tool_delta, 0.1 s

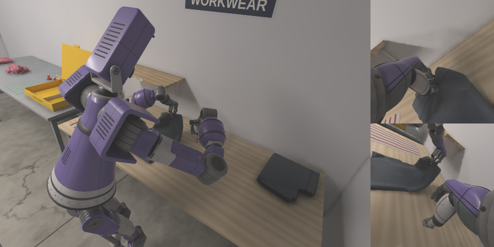R 102 641 894, 0 100 0, -24 0 97, 60, tips 15 9 124, 21 84 126, 4 84 125, -13 85 122. L -35 660 1150, 2 100 4, -60 5 -80, 3, tips 16 -34 124, 24 -52 126, 7 -52 126, -13 -48 122. Base. Camera 1639, 4 53 85, 100 -7 0

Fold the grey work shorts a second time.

R500500497500500500501t500500500i500500500m500500500r500500500 L500500497500500500497t503468486i496518492m499511494r500500500 B500500500
